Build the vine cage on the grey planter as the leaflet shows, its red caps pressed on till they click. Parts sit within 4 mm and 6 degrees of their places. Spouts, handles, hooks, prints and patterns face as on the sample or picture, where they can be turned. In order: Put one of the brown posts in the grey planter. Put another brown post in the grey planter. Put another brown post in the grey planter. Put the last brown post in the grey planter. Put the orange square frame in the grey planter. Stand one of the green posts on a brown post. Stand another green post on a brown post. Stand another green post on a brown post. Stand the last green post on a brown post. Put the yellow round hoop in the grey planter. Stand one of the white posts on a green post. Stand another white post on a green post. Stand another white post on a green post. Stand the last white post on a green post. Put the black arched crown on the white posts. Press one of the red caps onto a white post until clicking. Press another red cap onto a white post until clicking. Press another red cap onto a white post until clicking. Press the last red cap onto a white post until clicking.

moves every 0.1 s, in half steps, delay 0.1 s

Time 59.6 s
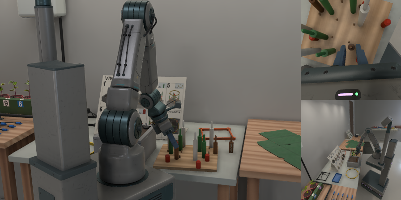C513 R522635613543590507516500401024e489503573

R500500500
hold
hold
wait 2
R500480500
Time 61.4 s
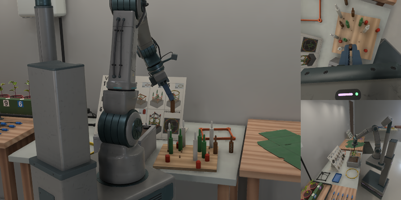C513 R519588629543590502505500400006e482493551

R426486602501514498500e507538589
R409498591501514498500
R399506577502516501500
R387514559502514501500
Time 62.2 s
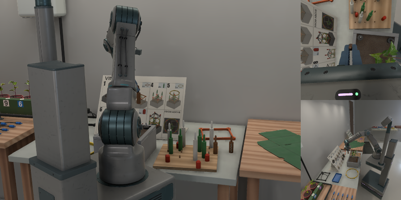C513 R481588660543590493485500401006e476508583

R399540489500508500500
R433536488
R465530491
R488516497
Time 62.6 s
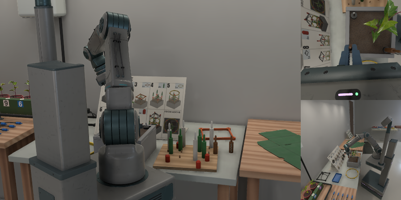C513 R461595659543590490479500402006e467513589

R497506498
hold
hold
hold
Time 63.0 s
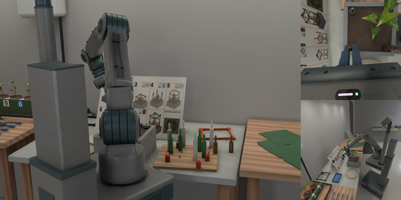C513 R459598659543590490479500402006e467513589

hold
R500514500
R499528502
R499538502
R500540500
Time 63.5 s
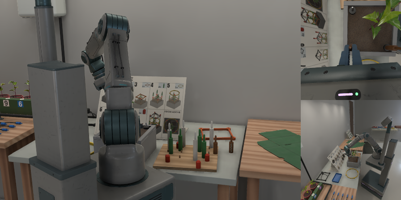C513 R459601659543590490479500402006e467514590

R500540500502500501500
R500538500
R500536500e505512513
R503536499
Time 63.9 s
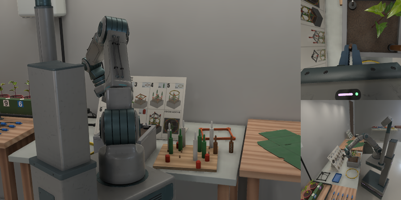C513 R458608659543590491479500402006e466516593

R506534499
R506528499
R503516499
R500504500
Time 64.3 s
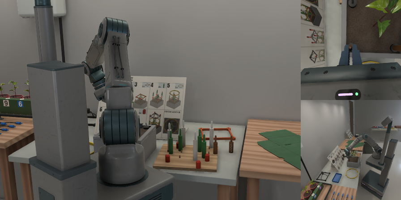C513 R458611659543590492479501402006e466517594

R500502500
hold
hold
R500502500499500502518
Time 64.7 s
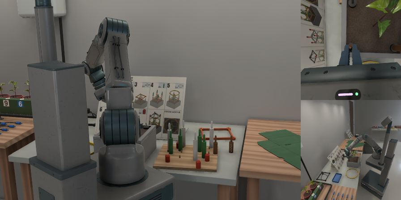C513 R458611659543590491479500402006e466517594

hold
hold
hold
R500490500
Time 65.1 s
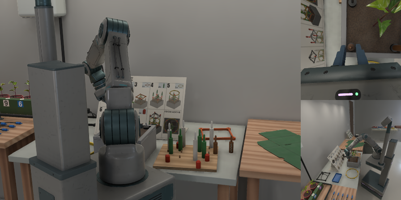C513 R458612659542590490479500402024e467517594

R500476500
R503452499
R507428500500502500500
R530422506502508501500
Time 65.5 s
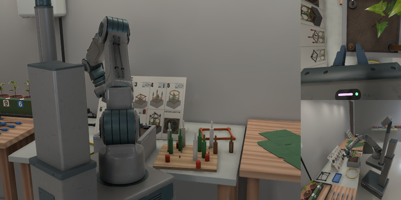C513 R458609659542590491479500402024e467516592

R568436517501516503500
R603460522501524503500
R622484520501528506500
R629500510501530506500
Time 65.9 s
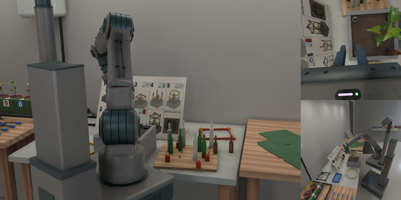C513 R470594662540591487469500405024e472513589

R630512501501530506500e563508504
R630522494504532505500
R627528488504532505500
R626532479502530504500
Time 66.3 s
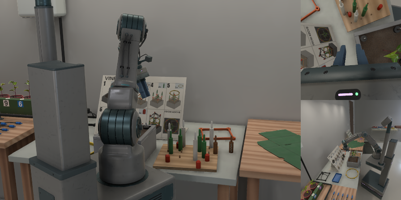C513 R496596662532593481450500414024e484514590

R620536473502530504500
R619540465505530503500
R616544458505532503500
R610550452505530503500
